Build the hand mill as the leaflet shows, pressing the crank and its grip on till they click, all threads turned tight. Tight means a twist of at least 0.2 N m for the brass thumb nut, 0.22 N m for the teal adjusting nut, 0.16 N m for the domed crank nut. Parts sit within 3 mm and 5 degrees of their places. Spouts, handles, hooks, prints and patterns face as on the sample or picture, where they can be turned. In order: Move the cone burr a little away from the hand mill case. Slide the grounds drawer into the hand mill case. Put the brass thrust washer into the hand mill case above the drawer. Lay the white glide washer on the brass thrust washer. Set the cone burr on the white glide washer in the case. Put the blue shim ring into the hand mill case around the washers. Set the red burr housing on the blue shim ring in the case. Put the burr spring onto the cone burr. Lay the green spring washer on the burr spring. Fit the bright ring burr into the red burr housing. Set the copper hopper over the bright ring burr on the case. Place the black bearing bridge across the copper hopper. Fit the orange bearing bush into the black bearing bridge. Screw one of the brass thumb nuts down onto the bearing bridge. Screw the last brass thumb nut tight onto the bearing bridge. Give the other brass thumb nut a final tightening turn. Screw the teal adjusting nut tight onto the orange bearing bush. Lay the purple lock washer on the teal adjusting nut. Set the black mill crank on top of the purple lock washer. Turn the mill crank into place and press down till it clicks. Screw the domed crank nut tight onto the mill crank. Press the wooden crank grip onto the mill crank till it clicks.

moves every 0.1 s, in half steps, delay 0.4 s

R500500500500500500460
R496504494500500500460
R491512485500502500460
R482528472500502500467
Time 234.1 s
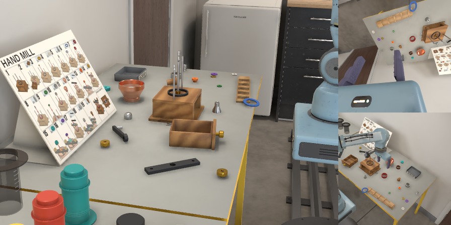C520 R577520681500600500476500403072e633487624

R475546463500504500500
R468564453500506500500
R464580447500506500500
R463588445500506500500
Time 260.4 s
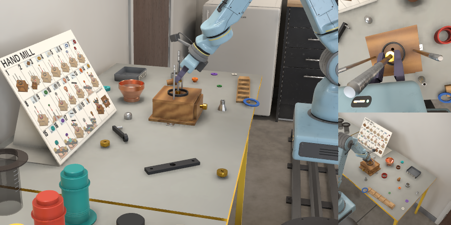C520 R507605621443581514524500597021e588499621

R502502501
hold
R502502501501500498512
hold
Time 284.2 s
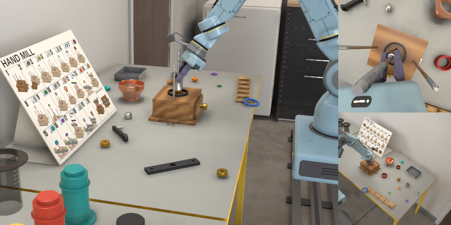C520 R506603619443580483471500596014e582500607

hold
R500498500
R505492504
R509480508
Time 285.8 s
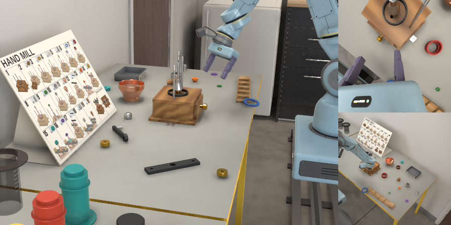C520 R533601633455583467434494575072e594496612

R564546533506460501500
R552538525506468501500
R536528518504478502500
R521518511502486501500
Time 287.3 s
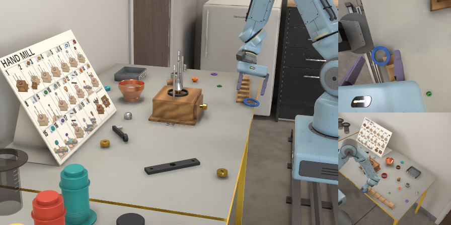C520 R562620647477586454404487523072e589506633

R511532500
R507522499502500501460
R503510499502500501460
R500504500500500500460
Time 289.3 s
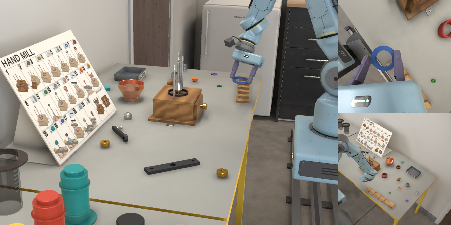C520 R553606643463586465420490560054e596498621

R426430474494556504500
R429436473494552504500
R432448475494548504500
R438460477497542503500
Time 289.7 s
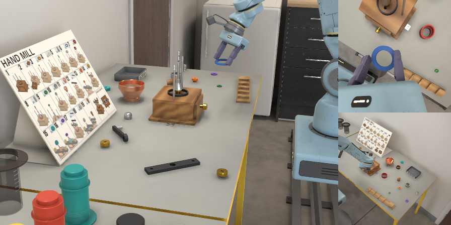C520 R537589637450584480453494588054e605491606

R443468480497538503500
R443480480497538503500
R445498480498538504500
R457510483498530504500
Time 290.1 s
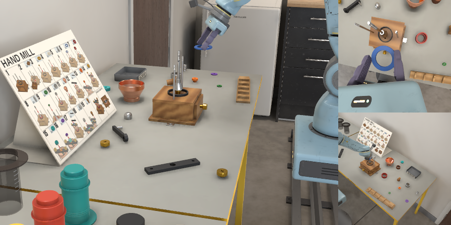C520 R523576631444583496489497599054e609489598

R473512488498520504500
R489508495499510502500
R496502498
hold
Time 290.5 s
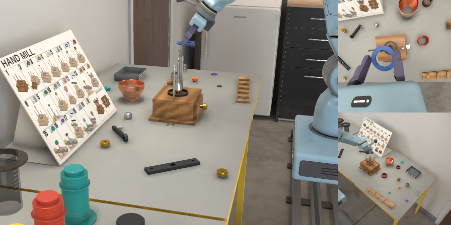C520 R510573626443581511517499599054e605490594

R500500500
hold
hold
hold
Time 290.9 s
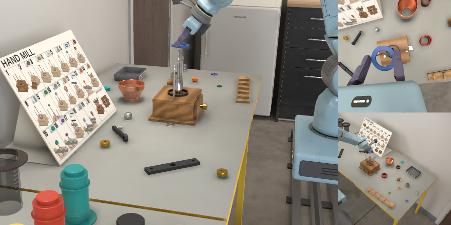C520 R508574625442581514523500597054e601490592

R498512499
R496528500499500502500
R497548501
R499562502499500502500
R500564500
R500558500
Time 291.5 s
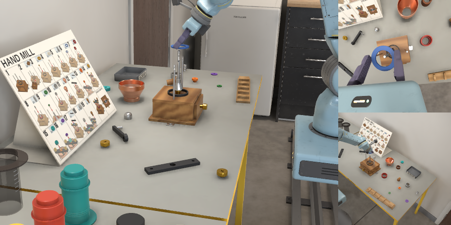C520 R508576625442581514523500597054e601491592

R500552500
R500550500
R502548501e484520565
R503544499500500500500e486522566
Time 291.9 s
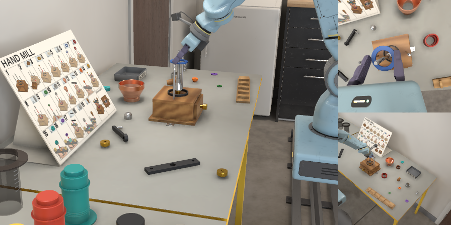C520 R507589625441580514523501597054e595493598

R500548500e482528566
R499554497
R498550499
R500536500
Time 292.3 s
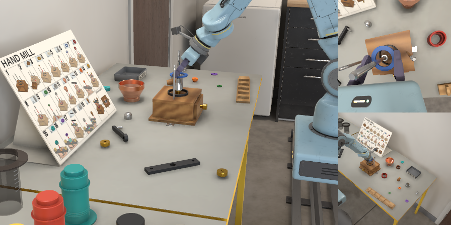C520 R507599626441580514523500597054e590497610

R501520498
hold
hold
R500504500
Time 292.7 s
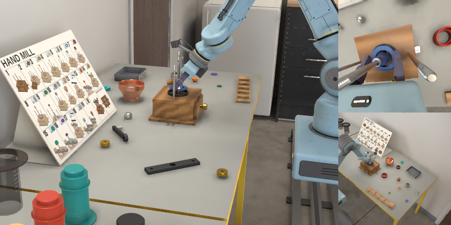C520 R507610625441580514523500597054e586503623

hold
hold
R500504500500500500513
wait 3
R504498502
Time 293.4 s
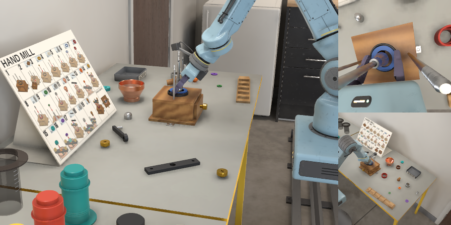C520 R507611625441580514523500597054e585505626

R510490502
R519474502
R529456498498502499500
R549452493498508499505
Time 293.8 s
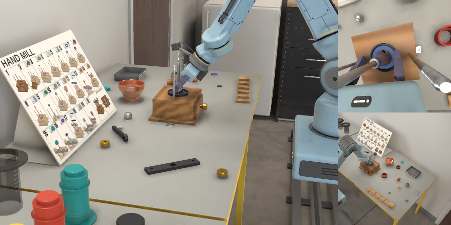C520 R507611625441579514523500597067e585505626

R571462492500518500500
R584474508501528498500
R587482536501534498500
R566494568501538498500
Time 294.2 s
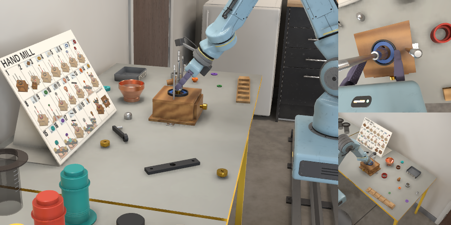C520 R511606626441580514524501597067e591500622

R534508596500538500500
R500524605500538500500
R480536605499538497500
R467546595501536498500
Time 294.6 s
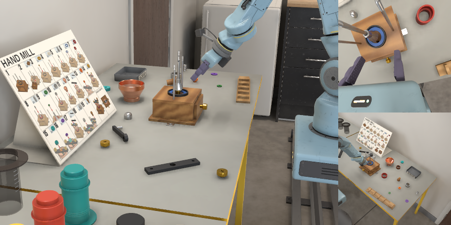C520 R528600628445580524541500591072e603493611

R461556588501534498500
R464558578501532498500
R465554559501528498500
R473542541502522501500
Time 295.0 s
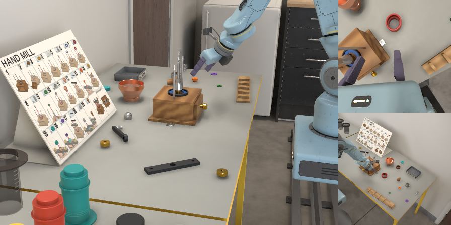C520 R531604649455581538565501576072e599496618

R482530527502514501500
R489518515
R494506504500502500500
hold
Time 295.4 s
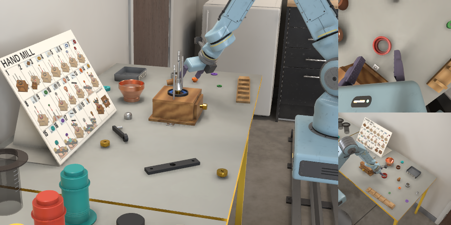C520 R523615666466581548582500558072e584507630

hold
hold
hold
R495512498
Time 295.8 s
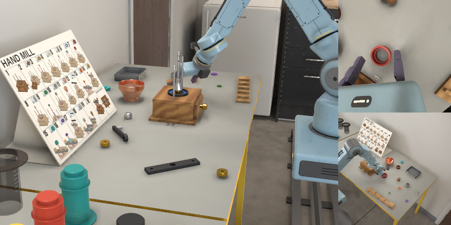C520 R520620670470581550586500552072e580511632

R489524495
R485534494
R488536493
R492532494
R495524496
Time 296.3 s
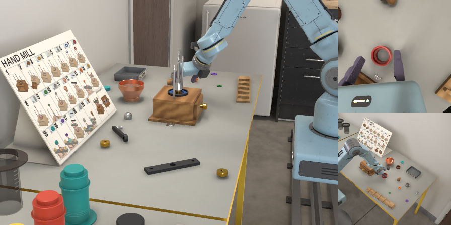C520 R520620670470581551586500552072e579512633

R496512498
hold
hold
R500500500500500500460
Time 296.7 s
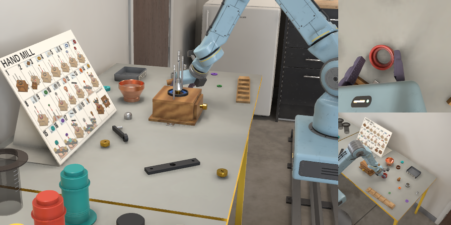C520 R517628668470581550586500552072e574517636

R500500500500500500460
R500500500500500500460
R500500500500500500460
R500500500500500500490
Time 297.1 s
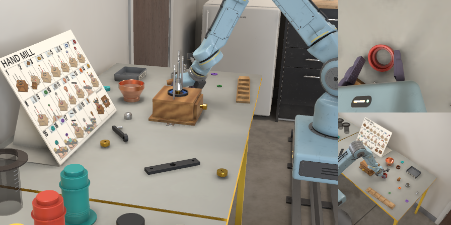C520 R517629668470581550586500552072e573518636

R502500501500500500490
R502498501500500500490
R500486500
R498472499500498500500
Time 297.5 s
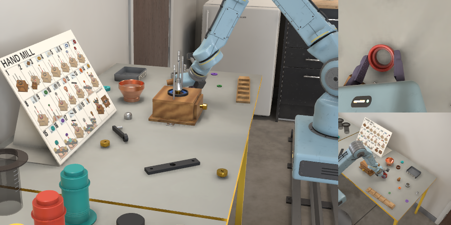C520 R517629668470581550586500552057e573518636

R497452497500492500500
R496436494500486500500
R496416489500480500500
R495404487500476500500e558446458
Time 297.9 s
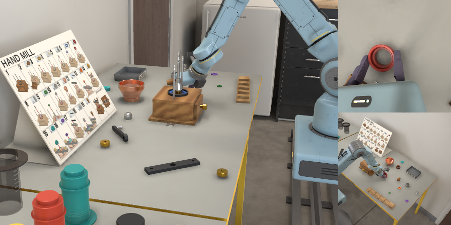C520 R517627668469581550585500552056e574517636

R495404487499476502500
R496414485497478501500
R493418482498478499500e561468490
R494416478500478500500e566474503
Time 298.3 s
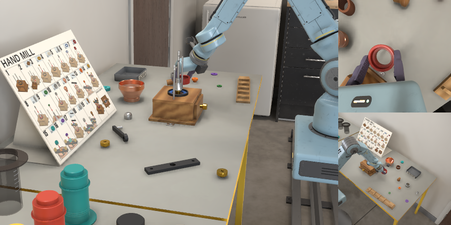C520 R516612666464581547578499562056e581509629

R493414475500478500500
R490410463500474500500
R489408451500472500500
R487416435500472500500
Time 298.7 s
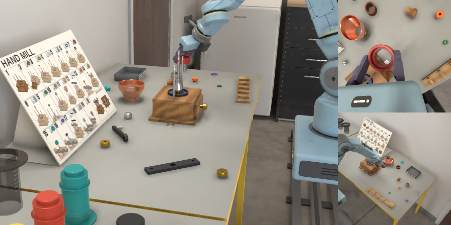C520 R515593662456581539567500574056e594499623

R483432420500472500500
R480460406500472500500
R481488404498472499500
R482516416498476499500
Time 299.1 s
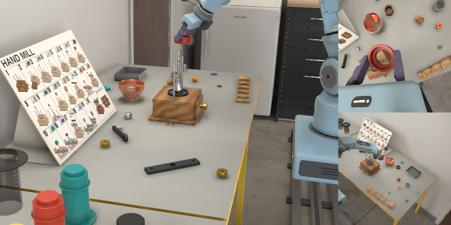C520 R513573653449581531552500586056e608494621

R489530436500480500500
R492530457500486500500
R496522474500492500500
R499512488499496502500
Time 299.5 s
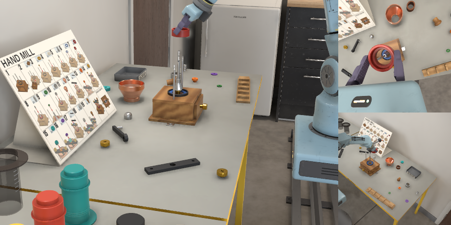C520 R510567634445581519533500594056e612492617

hold
hold
hold
hold
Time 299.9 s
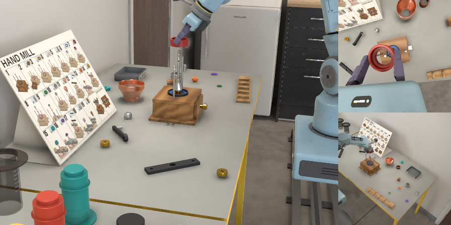C520 R508572625443581515524499597056e609492616

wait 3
R498514499501500498500
R498530499
R498552499501500498500
R500568500
R500572500e457512499
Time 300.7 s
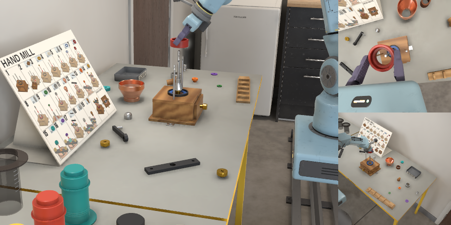C520 R508573625443581514524500597056e609492616

R501564498e459512495
R502554501e459510484
R501544498e465506476
R501532498e472506483
